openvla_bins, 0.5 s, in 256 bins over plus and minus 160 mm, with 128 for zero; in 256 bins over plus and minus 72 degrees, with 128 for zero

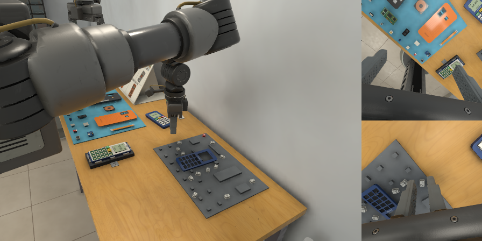R -28 28 871, -5 87 50, -10 -50 86, 19. L -323 -278 856, -6 86 51, 89 27 -36, 110. Base. Camera 1384, 5 -86 -51

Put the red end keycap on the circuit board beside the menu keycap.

204 126 164 127 146 139 44 128 128 128 128 128 128 255 128 128 128
